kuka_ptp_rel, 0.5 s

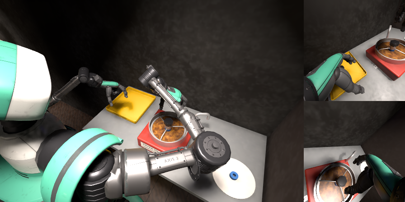R joints 81 52 -71 119 51 -115 105, 465 -229 261, 1 0 -100, 62 -79 0, 84, tips 15 -4 124, 24 93 126, 6 98 125, -10 40 66, -21 39 60. L joints 27 37 -25 126 50 -80 41, 429 71 205, -12 -39 -91, -96 26 1, 84, tips 15 4 124, 24 -93 126, 6 -97 125, -10 -40 66, -21 -39 60. Torso joints 323. Base. Camera -40 -416 804, 63 37 -69, 48 -87 -2

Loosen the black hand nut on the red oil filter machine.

R: PTP_REL {A1 15.80, A2 -6.64, A3 -22.32, A4 -9.55, A5 15.26, A6 -0.09, A7 27.95}
R: GRIP(61.6)
R: SET_thumb({thumb_x -0.1, thumb_y 10.9, thumb_z 0.1})
R: SET_index({index_x -0.1, index_y -4.5, index_z 0.2})
R: SET_middle({middle_x 0.0, middle_y -6.0, middle_z 0.0})
R: SET_ring({ring_x 0.2, ring_y -0.4, ring_z -1.2})
R: SET_little({little_x -0.2, little_y 0.5, little_z -1.0})
L: PTP_REL {A1 -0.01, A2 -0.04, A3 -0.05, A4 0.02, A5 -0.08, A6 -0.02, A7 0.02}
L: GRIP(55.2)
L: SET_thumb({thumb_x 0.0, thumb_y -11.3, thumb_z 0.1})
L: SET_index({index_x -0.1, index_y 9.3, index_z -0.3})
L: SET_middle({middle_x 0.0, middle_y 11.3, middle_z 0.0})
